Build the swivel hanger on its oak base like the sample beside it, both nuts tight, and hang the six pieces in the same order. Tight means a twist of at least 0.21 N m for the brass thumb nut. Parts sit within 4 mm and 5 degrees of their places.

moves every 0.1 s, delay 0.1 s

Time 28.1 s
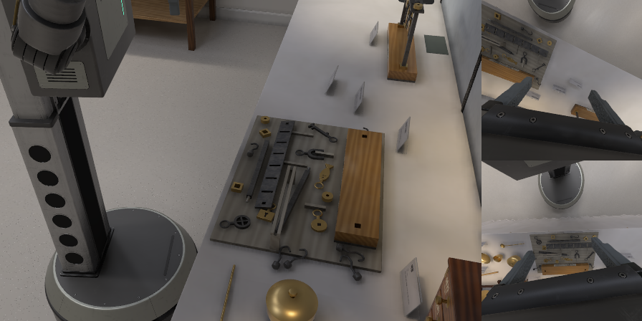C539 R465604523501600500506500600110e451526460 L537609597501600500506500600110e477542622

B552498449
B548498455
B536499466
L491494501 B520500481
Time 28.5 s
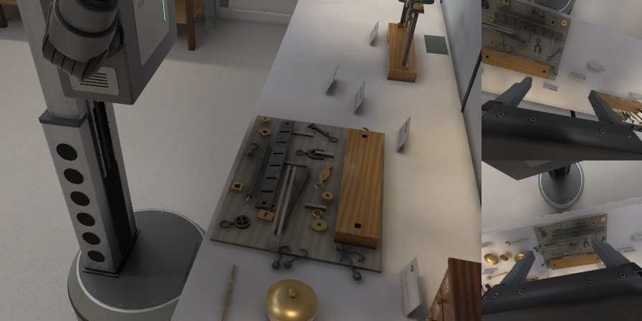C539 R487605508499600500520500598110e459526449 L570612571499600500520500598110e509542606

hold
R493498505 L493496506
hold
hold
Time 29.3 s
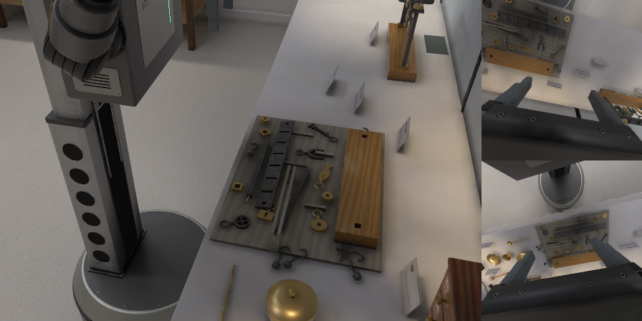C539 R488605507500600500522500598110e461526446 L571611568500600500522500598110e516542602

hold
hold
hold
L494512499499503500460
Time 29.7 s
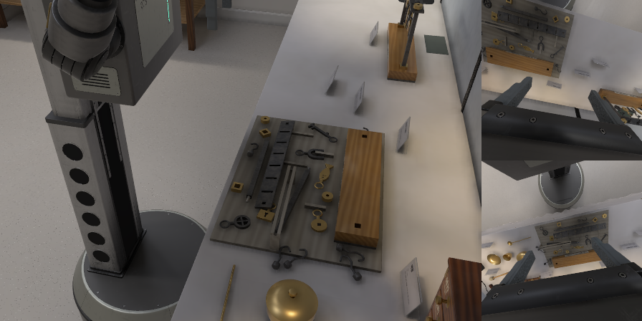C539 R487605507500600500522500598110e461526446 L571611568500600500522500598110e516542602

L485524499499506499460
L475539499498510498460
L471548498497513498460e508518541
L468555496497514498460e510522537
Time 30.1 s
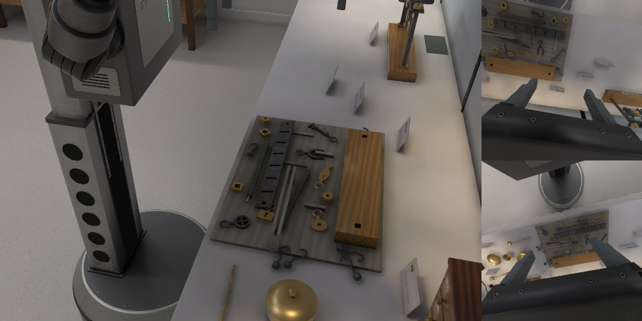C539 R487605507500600500522500598110e461526446 L564622568502600498532501595083e518545611

L467556495497515498462e511525530
L467555495497515498500e512526523
L466555496497515498500e512527517
L466555496497514498500e514529511
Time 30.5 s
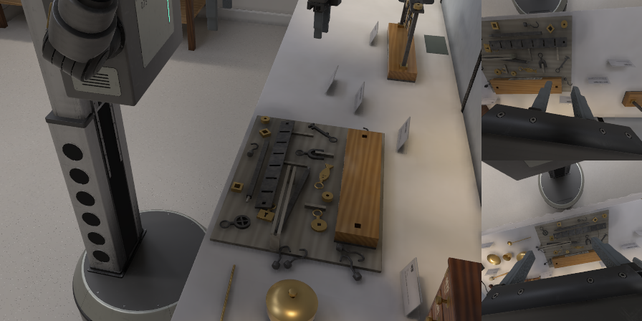C539 R487605507500600500522500598110e461526446 L551644566504600494550503586038e523554623

L466556497497514498500e515530506
L467555496497514497500e516531501
L467556496497514497500e517534496
L467555495498515497500
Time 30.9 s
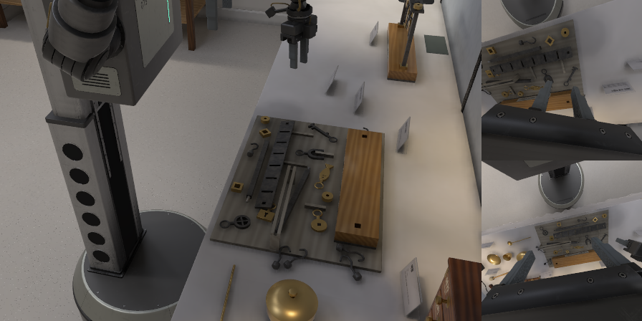C539 R487605507500600500522500598110e461526446 L538667565506599489566504575038e529566626

L467556496498515497500
L467556497498514496500
L468555497497514496500e515560490
L470554496498513496500e512564493
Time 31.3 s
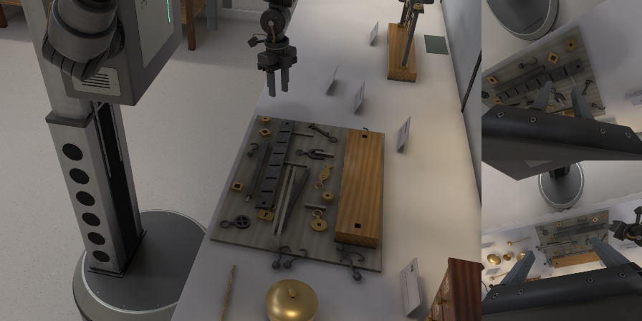C539 R487605507500600500522500598110e461526446 L525690563508599485580502560038e536583622

L475552495498511497500e509560491
L485542495499507498500e503546492
L495529496
L500515498
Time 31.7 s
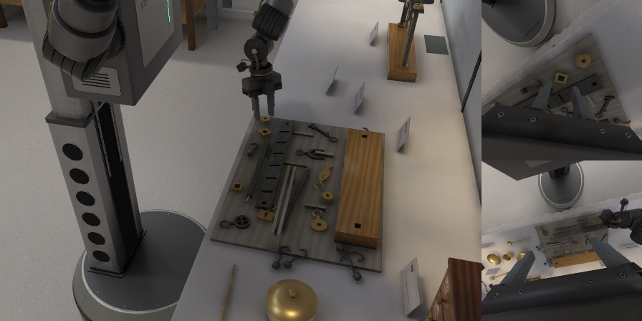C539 R487605507500600500522500598110e461526446 L516708562510598482587500549038e540606618

L500505499
hold
hold
hold
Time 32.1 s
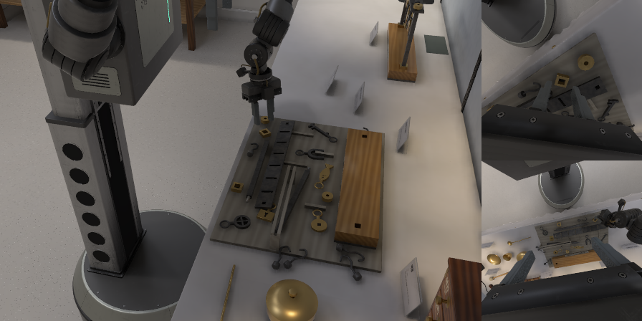C539 R487605507500600500522500598110e461526446 L516711561510598482587500549038e540610618

hold
hold
L500500500
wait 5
L500500500
hold
hold
L501508499500501500500
L502516497500502500500
L502520497500502500500
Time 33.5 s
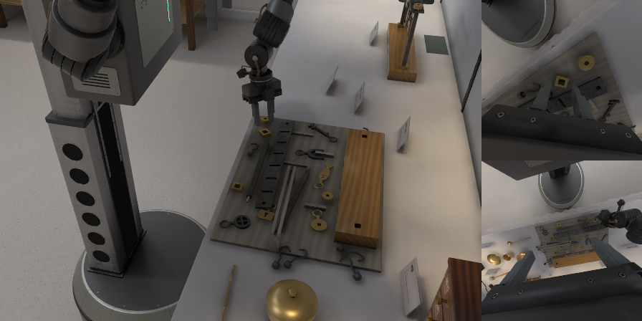C539 R487605507500600500522500598110e461526446 L517713561510598482588500548038e540611618

L502518496e498520502
L502515497e497520504
L501511498e497517505
Le498510505
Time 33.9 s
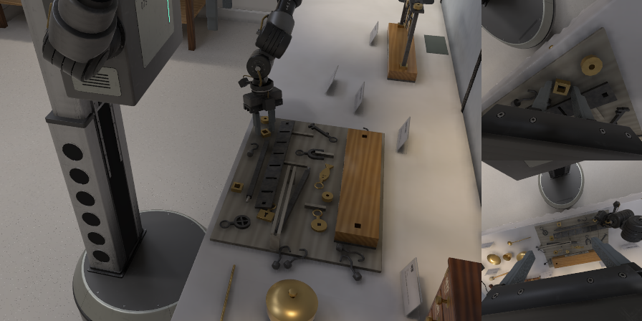C539 R487605507500600500522500598110e461526446 L518720559509598482588500547038e539619618

hold
L500500500
hold
L500500500500501500462
hold
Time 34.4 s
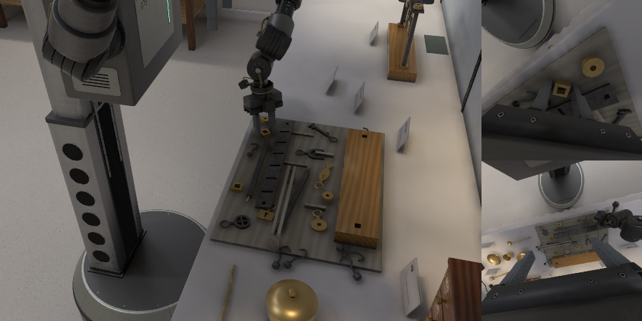C539 R487605507500600500522500598110e461526446 L518721559509598482588500547038e538622619

hold
hold
hold
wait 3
L502487499500499500500
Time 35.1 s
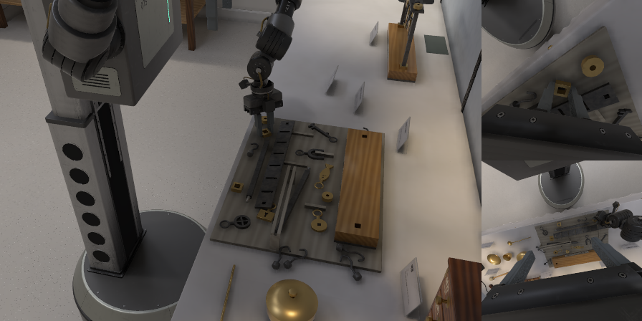C539 R487605507500600500522500598110e461526446 L518721559509598482589500546027e538622620

L506474498500498500500
L522471495500493500500
L539477493501487500500e503473496
L554484490501483501500e502476492
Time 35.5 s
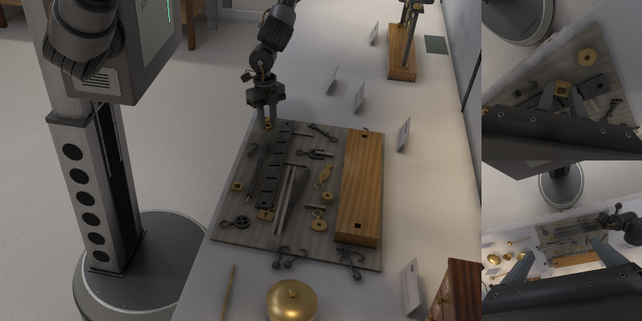C539 R487605507500600500522500598110e461526446 L521713559510598482587500550027e539615619

L563488488501480501500
L566491487501479500500
L567491487501479499500
L566490487500479499500e504494477
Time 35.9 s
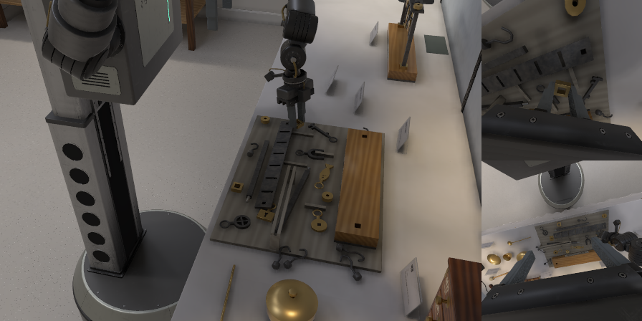C539 R487605507500600500522500598110e462526446 L545708554513598487571500570027e540608616

L565490487500479499500e504496472
L567490487500479499500e504499467
L566491487500479499500e501503462
L561493488499480498500e501505460
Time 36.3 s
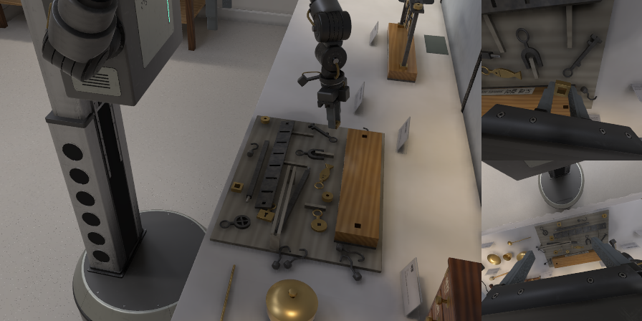C539 R487605507500600500522500598110e461526446 L571704549516598491548500588027e541606605

L554494489499482498500
L538502493500488498500
L521511496500494499500
L508515499500498499500
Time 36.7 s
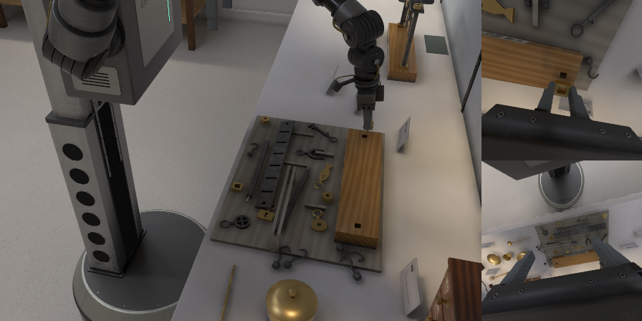C539 R487605507500600500522500598110e462526446 L593702544519598495525500597027e541609589

L502513500
L499508501
L500503500
hold
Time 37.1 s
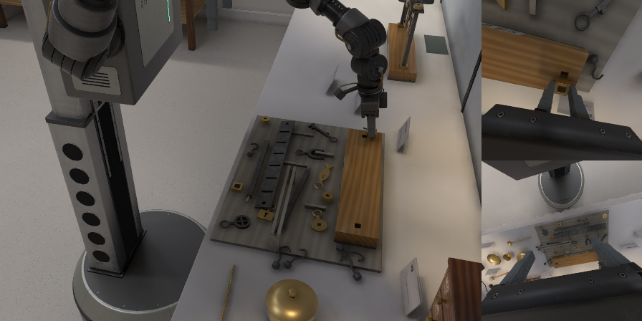C539 R487605507500600500522500598110e462526446 L595707544520598495523500597027e540614586

hold
hold
hold
L494502501
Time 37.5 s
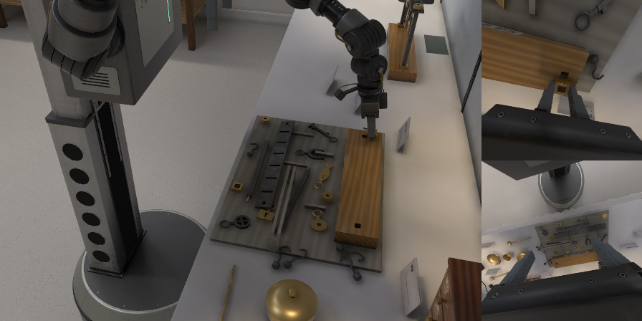C539 R487605507500600500522500598110e462526446 L595707544520598495523500597027e540614585

L490503502
L489505502
L492505502
L495506501
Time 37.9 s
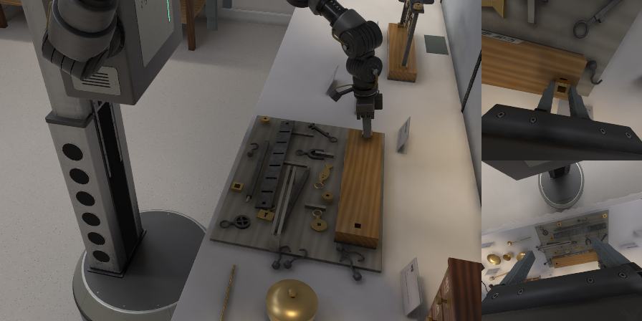C539 R487605507500600500522500598110e462526446 L592709544520598495523500597027e541614588

L498505500
hold
L499503500500500500510
L499503500501500501509
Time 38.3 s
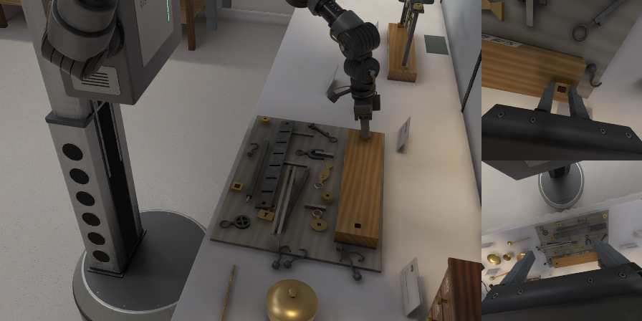C539 R487605507500600500522500598110e462526446 L591710545521598495523500597027e541615590

hold
hold
L500499500
hold
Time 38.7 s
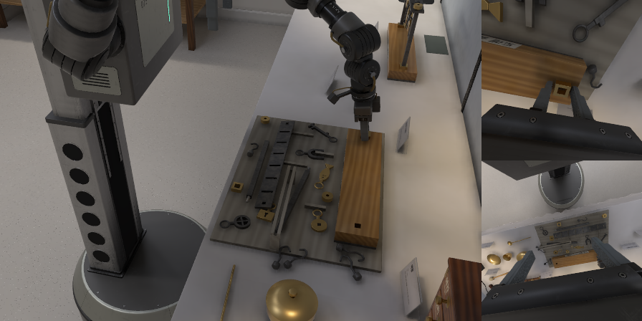C539 R487605507500600500522500598110e462526446 L591711545520598496523500597036e540615589

hold
hold
R501511499500510500460 L497487501500501500500
R502524498500522500460 L492473503500503500500
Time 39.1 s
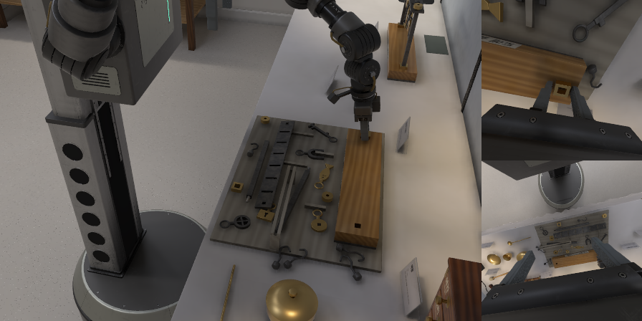C539 R487605507500600500523500597110e462526446 L591711545520598496523500597036e540615589

R504541496500537500460 L486465509502511500500e504468523
R505552495500548500460 L479467515505522500500e502464528
R506559494499554500460 L472473523507535501500e500466531
R506559494499555500466 L466479528509545502500e497467535
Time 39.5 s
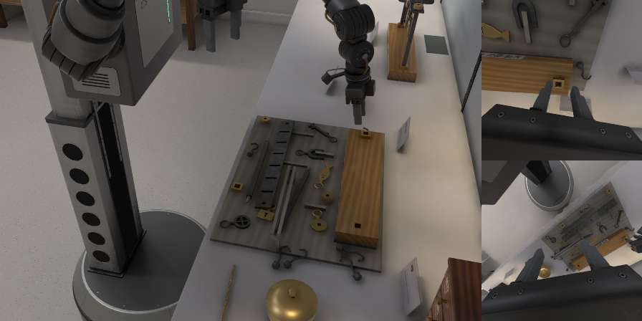C539 R489623505500600500570500571070e471533445 L584697549520598496543496590036e542604597

R506560494500556500500 L463482532510550502500
R505561494500556499500e535534507 L462482532509551502500
R505559494500556499500e534534510 L463481531508551502500
R505560494499556499500e535539512 L463482531508552502500
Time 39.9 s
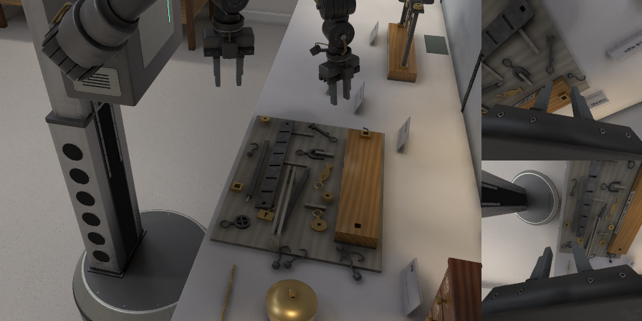C539 R491647503499600499600501502038e486546448 L570690561515599496590488543036e540592611

R506559494499556499500e533544510 L463483532508552503500
R507560494499556499500e530548508 L463482532508552503500e489485534
R506559494499556499500e527550506 L463482532507551503500
R506560493499556499500e524552505 L463482532506552503500
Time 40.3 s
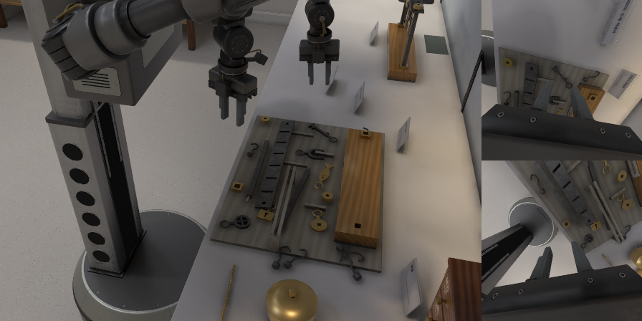C539 R494671500499600499573500431038e500563452 L555682574510599498595490472036e535582624

R506559494499555498500e520553504 L462482531505552503500
R505559494499554498500e516555501 L462482531504552503500e482495538
R504555494499548499500e512552498 L462482532504552503500
R504549495500540499500e507548498 L464482532503552503500
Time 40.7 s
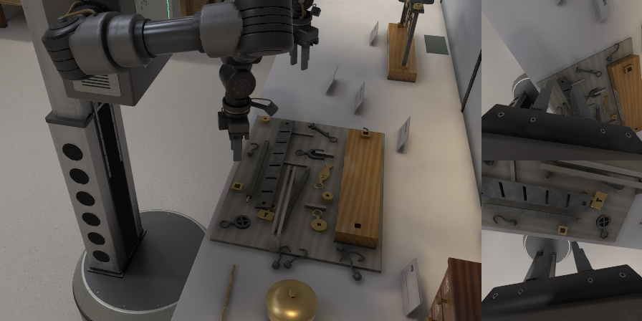C539 R496695498499600498506498400038e508585453 L541675586506600498554496416036e528578639

R503540497500525499500 L465483531503550503500
R501530499500511499500 L467484527502545504500
R500516500 L475487520502534503500
L484492514501523502500
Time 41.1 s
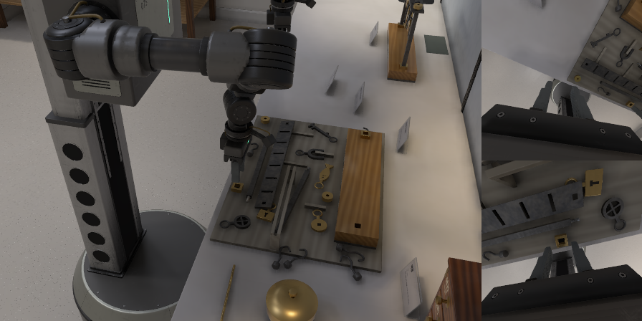C539 R497710497499600498475498403038e511601452 L527668598501600499491499400036e519575652

L493497507501511501500
L498499502
hold
R500500499
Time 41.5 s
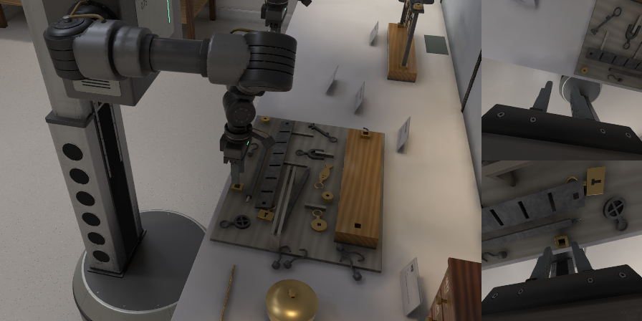C539 R497711497499600498475498403038e511603453 L525667600500600500477500403036e516575656

hold
R499504500
R499512500500501500500
R500518500e499524495
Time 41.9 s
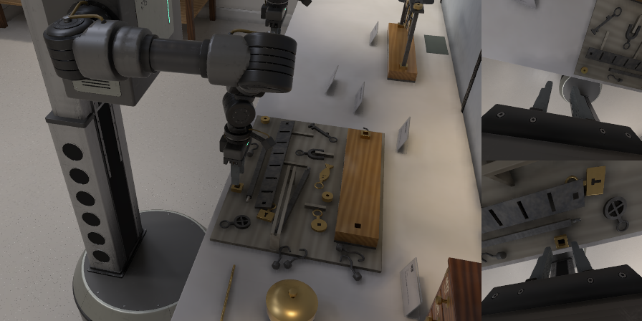C539 R497712497499600498475498403038e511603453 L525667600500600500477500403036e516575656

R500520499500501500500e498527494
R499517499500501500500e498522495
R499513500
R500507501
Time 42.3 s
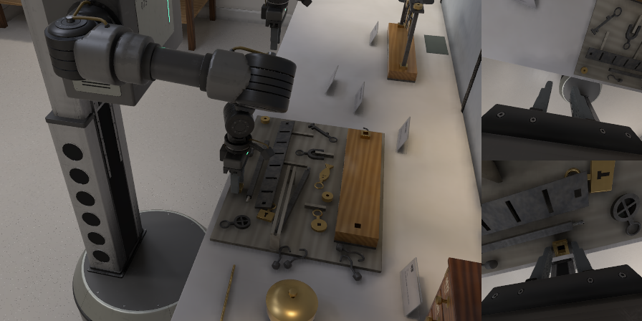C539 R497719497499600498474498403038e510612451 L525667600500600500477500403036e517575656

hold
R500501500
R500500499500500500462
hold
hold
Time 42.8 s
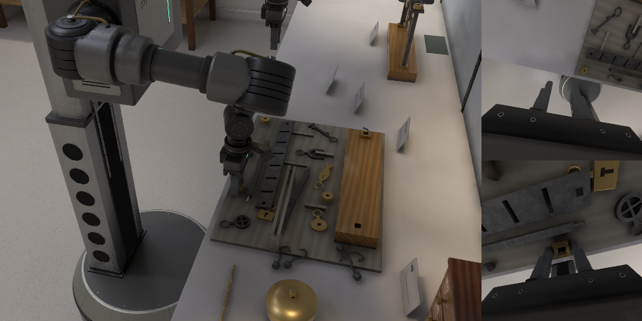C539 R497721497499600498474498403038e510614451 L525667600500600500477500403036e517575656

hold
hold
R500500500
hold
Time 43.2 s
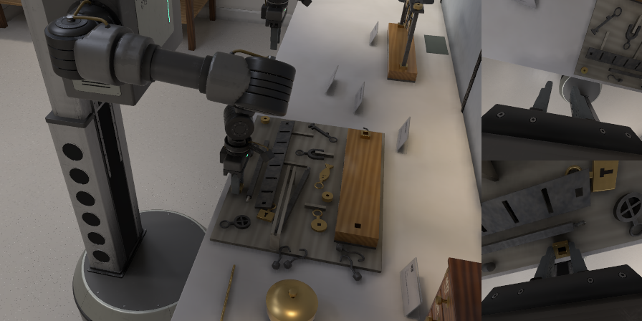C539 R497721497499600498474498403028e510614451 L525667600500600500477500403036e517575656

hold
R501487499
R504474497500497500500
R513467490500488500500
R523470481500477500500
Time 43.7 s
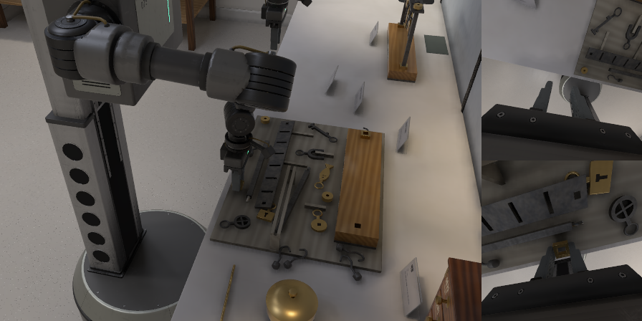C539 R497716496499600498475498403027e510610450 L525667600500600500477500403036e517575656

R535473470501466501500
R543476464501460501500
R549479462501458501500e485481465
R551483463501459500500e487487473
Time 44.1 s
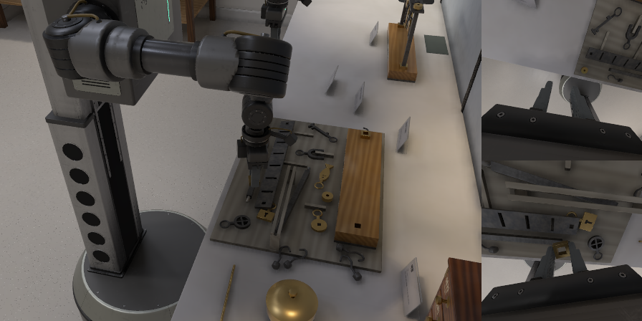C539 R510705486499600498517499401027e506597439 L525667600500600500477500403036e517575656

R554489464501462500500e492490485
R557494465500465499500e497497494
R559499467500468499500e501506500
R558502468500470500500e505514507
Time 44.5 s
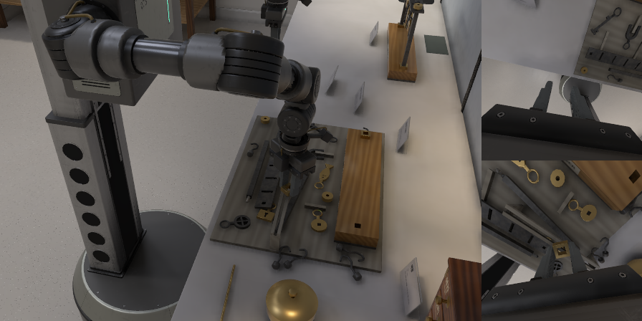C539 R531700471499600499564500423027e503593432 L525667600500600500477500403036e517575656

R559503469500471500500e509517516
R557503470500472499500e511520523
R554503472500474499500e513525530
R546505475500477499500e513529536
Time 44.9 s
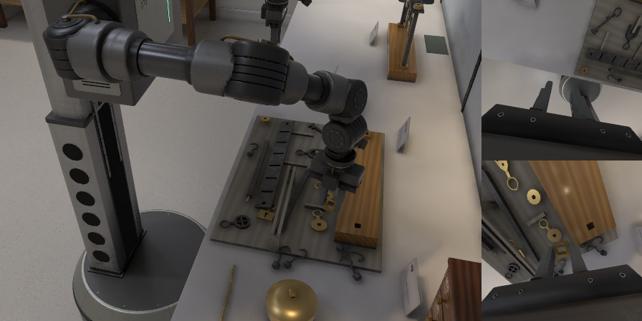C539 R555701458499600500589501454027e506600437 L525667600500600500477500403036e517574656

R531510484500484499500e510530533
R517515492499491499500e506525525
R506517498
R501513500
